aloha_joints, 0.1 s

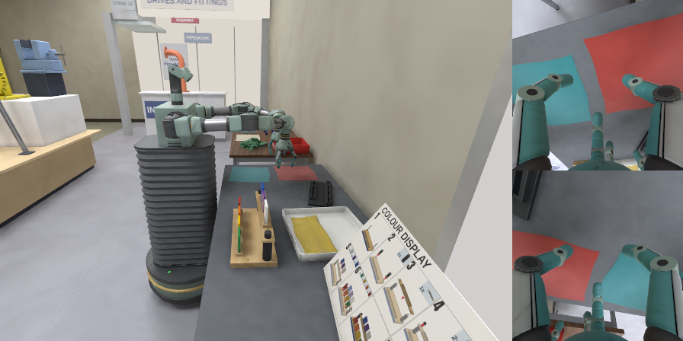R joints 96 15 -104 62 -109 98 31, 620 -101 121, 0 0 -100, -96 26 0, 82, tips 0 -49 147, 42 25 147, -43 25 147. L joints 92 15 -96 62 -119 104 29, 618 101 120, 0 0 -100, 97 26 0, 82, tips 0 49 147, 42 -24 146, -42 -24 147. Torso joints 340. Base. Camera 330 -1444 617, 9 93 -37, 100 -9 1
[1.610, 0.260, -1.671, 1.085, -2.069, 1.819, 0.510, 0.57, 0.000, 0.049, 0.147, 0.042, -0.024, 0.146, -0.042, -0.024, 0.147, 1.673, 0.255, -1.810, 1.078, -1.906, 1.713, 0.541, 0.58, 0.000, -0.049, 0.147, 0.042, 0.025, 0.147, -0.043, 0.025, 0.147, 0.340, 0.000, 0.000, 0.000]

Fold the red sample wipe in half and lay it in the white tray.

[1.610, 0.257, -1.672, 1.084, -2.069, 1.820, 0.511, 0.58, 0.000, 0.049, 0.147, 0.042, -0.024, 0.146, -0.042, -0.025, 0.147, 1.672, 0.258, -1.810, 1.081, -1.906, 1.712, 0.541, 0.58, 0.000, -0.049, 0.147, 0.042, 0.025, 0.147, -0.043, 0.025, 0.147, 0.340, 0.000, 0.035, 0.000]
